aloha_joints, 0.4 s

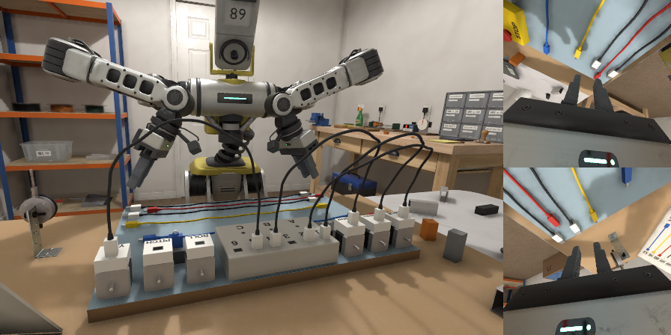R joints 110 48 -117 122 -99 98 -7, 382 -277 112, 8 -48 -87, 97 -15 17, 25. L joints 111 25 -117 118 -83 95 16, 350 170 111, 2 49 -87, -94 -28 -17, 25. Torso joints 313. Base. Camera 1002 -168 285, -94 25 -22, 25 97 3
[1.944, 0.438, -2.034, 2.065, -1.441, 1.664, 0.276, 0.22, 1.923, 0.829, -2.049, 2.132, -1.721, 1.718, -0.129, 0.23, 0.313, 0.000, 0.000, 0.000]

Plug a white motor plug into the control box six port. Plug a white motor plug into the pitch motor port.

[1.862, 0.352, -2.110, 2.019, -1.452, 1.729, 0.116, 0.22, 1.865, 0.699, -2.151, 2.108, -1.759, 1.760, -0.220, 0.23, 0.313, 0.000, 0.000, 0.000]
